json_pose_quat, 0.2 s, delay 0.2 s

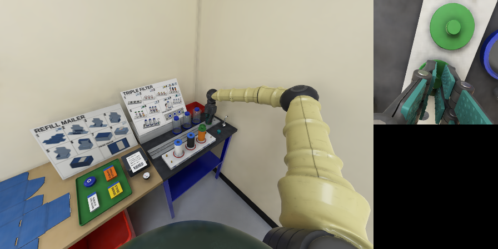R 870 -433 839, 0 0 -100, 93 36 0, 10. Base. Head -16 39. Camera 133 -25 1465, 75 -22 -63, -28 -96 0
{"arm": {"position": [0.870, -0.433, 0.839], "rotation": [0.000, 0.564, 0.826, 0.002], "gripper": 0.010}, "base": [0.000, 0.000, 0.000], "head": [-0.286, 0.679]}

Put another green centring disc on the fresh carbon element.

{"arm": {"position": [0.864, -0.426, 0.893], "rotation": [0.001, 0.564, 0.826, 0.001], "gripper": 0.006}}
